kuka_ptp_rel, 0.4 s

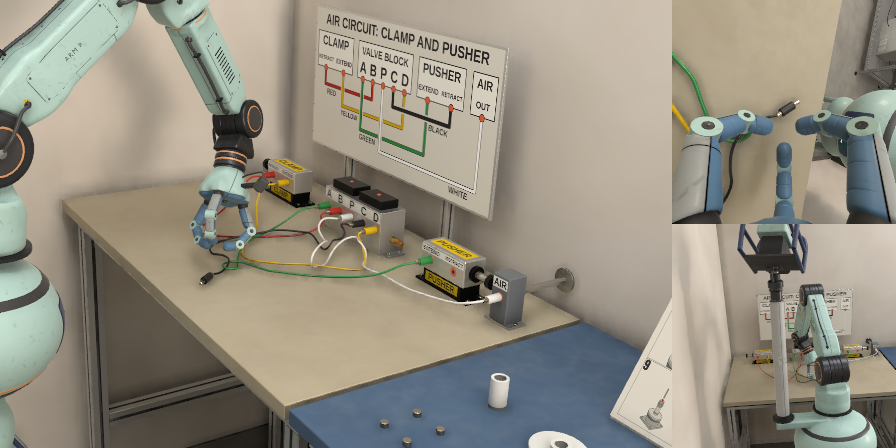R joints -10 35 107 156 -63 41, 356 -24 52, -40 -42 -82, -91 30 29, 28, tips 0 -22 132, 19 11 132, -19 11 133. Torso joints 278. Base. Camera -341 -1431 671, 53 78 -34, 83 -55 4

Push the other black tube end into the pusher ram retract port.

PTP_REL {A1 3.22, A2 1.53, A3 2.71, A4 1.57, A5 3.44, A6 3.32}
GRIP(28.4)
